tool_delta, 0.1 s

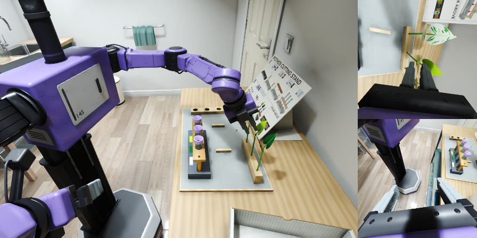R -235 343 236, -8 66 75, 95 -17 25, 94. L 223 434 546, 48 87 6, 88 -48 -4, 18. Base. Camera 1449, -3 57 82, 100 6 0

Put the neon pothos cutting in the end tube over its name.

R500500500 L501500500500500500497 B500500500
